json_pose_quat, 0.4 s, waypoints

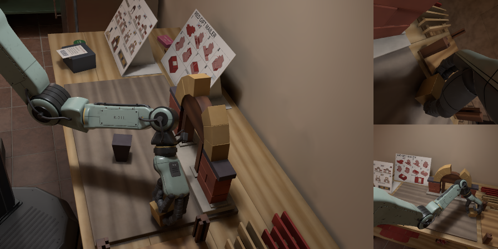R 703 16 60, -18 -30 -94, 86 -50 0, 53, tips 20 19 149, 30 91 150, 8 91 150, -13 48 79. Base. Camera 941 -586 926, -25 73 -64, 90 41 12
{"arm": {"position": [0.703, 0.016, 0.060], "rotation": [0.086, 0.854, 0.490, -0.154], "gripper": 0.053, "thumb": [0.020, 0.019, 0.149], "index": [0.030, 0.091, 0.150], "middle": [0.008, 0.091, 0.150], "ring": [-0.013, 0.048, 0.079]}, "base": [0.000, 0.000, 0.000]}

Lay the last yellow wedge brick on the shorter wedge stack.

{"arm": {"position": [0.703, 0.016, 0.062], "gripper": 0.035, "thumb": [0.021, 0.040, 0.145], "index": [0.030, 0.081, 0.148], "middle": [0.008, 0.080, 0.147], "ring": [-0.013, 0.048, 0.075]}}
